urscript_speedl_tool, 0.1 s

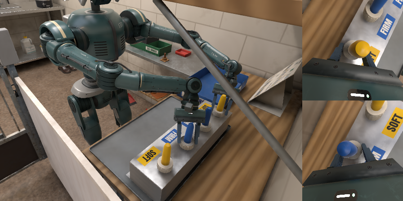R 165 546 510, -2 84 -54, -100 0 4, 54. L 347 551 708, -24 84 -49, -90 0 43, 54. Base. Camera 690, 3 58 81, 100 -5 0

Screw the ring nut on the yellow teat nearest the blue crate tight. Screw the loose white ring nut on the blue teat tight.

speedl(in_tool([0.000, -0.001, 0.000, -0.11, 0.00, 0.17]), a=5) # right
rq_move(145) # right
speedl(in_tool([0.000, -0.001, 0.000, -0.07, -0.02, 0.13]), a=5) # left
rq_move(149) # left
set_base([0.000, 0.000, 0.00])
